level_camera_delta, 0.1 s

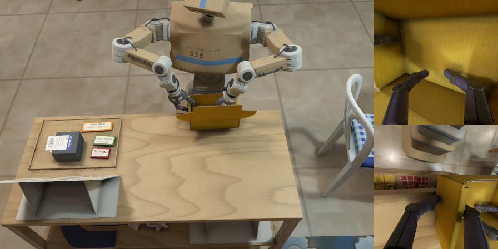R -50 1297 1032, 33 94 2, 94 -33 5, 3, tips 0 4 144, 0 23 146. L 87 1296 977, -41 91 -7, 90 42 12, 31, tips 0 25 145, 0 -23 146. Base. Camera 2163, -3 81 59, 100 4 0

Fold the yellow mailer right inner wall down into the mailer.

R503496499499500500497t500522484i500468485 L498507501500500501508t500507503i500500500
